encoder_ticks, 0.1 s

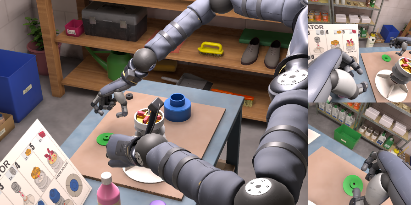R joints 85 25 -115 77 58 -29 76, 657 -59 109, -2 28 -96, 99 12 1, 26, tips 16 18 107, 16 75 108, 6 43 74, -10 40 66, -22 39 59. L joints 70 92 -87 128 87 -21 51, 442 245 260, 3 -71 -71, -100 -5 0, 8, tips 15 -30 124, 16 -64 125, 6 -43 74, -10 -40 66, -22 -39 59. Torso joints 708. Base. Camera 17 1151 1040, 31 -78 -54, -94 -35 -4
3020,2331,739,2922,2706,1714,2912,26,16,18,107,16,75,108,6,43,74,-10,40,66,-22,39,59,2847,3093,1062,3505,3035,1805,2634,8,15,-30,124,16,-64,125,6,-43,74,-10,-40,66,-22,-39,59,708,0,0,2048

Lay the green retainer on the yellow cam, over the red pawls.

3010,2264,702,2842,2703,1684,2879,25,16,19,106,16,74,108,6,44,74,-10,41,66,-21,39,59,2848,3093,1063,3505,3037,1804,2633,9,15,-30,124,15,-64,125,6,-43,74,-10,-40,65,-21,-39,59,707,0,0,2048
